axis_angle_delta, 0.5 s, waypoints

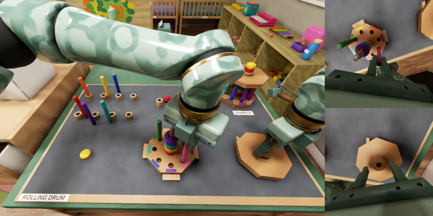R 392 -302 74, 0 1 -100, 41 -91 -1, 60. L 370 -61 130, 0 0 -100, -59 -81 0, 13. Base. Head 0 46. Camera 196 0 441, 69 0 -73, 0 -100 0

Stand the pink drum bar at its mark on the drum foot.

left position: 0.0 0.0 -1.8; rotation: -0.56 -0.82 -0.11 0.1; gripper: 0.0
base: 0.0 0.0 0.0
